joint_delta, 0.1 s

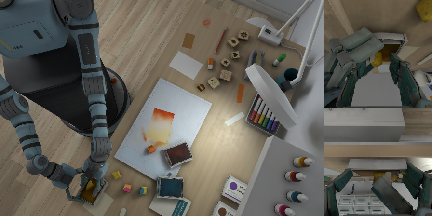R joints 40 -12 46 28 -49 -52, 607 9 21, 55 54 -64, -70 71 0, 110. L joints 42 -9 55 23 -63 -45, 607 22 49, 50 -50 -71, 71 71 0, 55. Torso joints 281. Camera 664 313 1087, -27 8 -96, 29 96 0

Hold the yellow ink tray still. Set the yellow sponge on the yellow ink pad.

R502500494501503498490 L499500502501501499500
